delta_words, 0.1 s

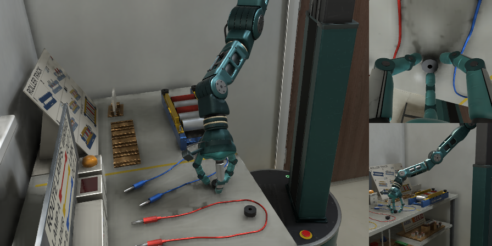R 57 584 774, 0 100 0, -10 0 100, 38, tips 0 -27 153, 24 14 153, -24 14 153. Base. Camera 603, -2 46 89, 100 5 0

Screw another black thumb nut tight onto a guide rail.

R right 0 close 9t500506500i497497500m503497500 B500500500
